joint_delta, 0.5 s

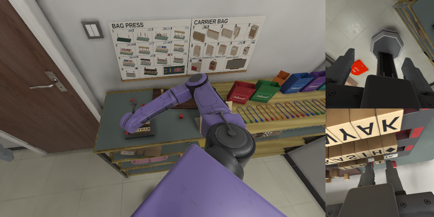R joints 78 50 73 114 -118 -105 -30, 528 -263 71, 55 -44 -71, 63 78 1, 25. L joints 152 41 54 106 98 110 -165, 427 176 406, 0 0 -100, 0 -100 0, 94. Torso joints 781. Head -46 51. Camera 103 -55 691, 44 -45 -78, -72 -69 0

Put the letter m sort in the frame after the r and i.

R526747545574543659512500 L500501499500500500499500
